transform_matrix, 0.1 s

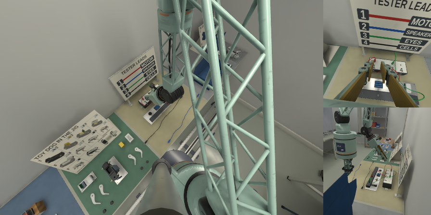R 271 607 213, 0 61 -79, 100 -1 -1, 28. Base. Head 42 66. Camera 23 249 941, 30 27 -91, 67 -74 0
matrix: 0.014 1.000 -0.002 0.271 0.789 -0.010 0.614 0.607 0.614 -0.011 -0.789 0.213; gripper: 0.028
base: 0.000 0.000 0.000
head: 0.733 1.154

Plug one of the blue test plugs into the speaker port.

matrix: -0.068 0.996 0.060 0.310 0.776 0.015 0.630 0.605 0.627 0.089 -0.774 0.236
head: 0.730 1.151
